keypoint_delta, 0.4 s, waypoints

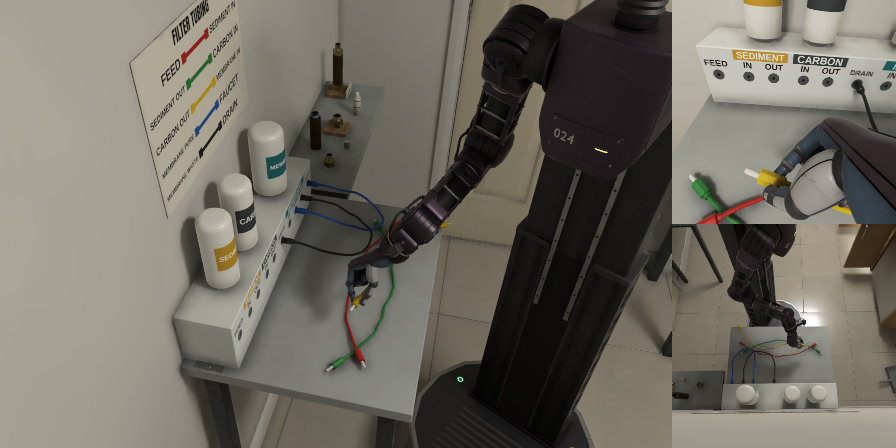R 46 939 824, -17 83 -54, -84 16 52, 3, tips 14 28 104, 13 49 105, 5 38 52, -9 36 47, -18 35 43. Base. Camera 1851, 0 67 75, 100 0 0

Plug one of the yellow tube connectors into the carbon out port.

R483497531450498515468498521t502512496i502489496m500500500r500500500l500500500 B500500500
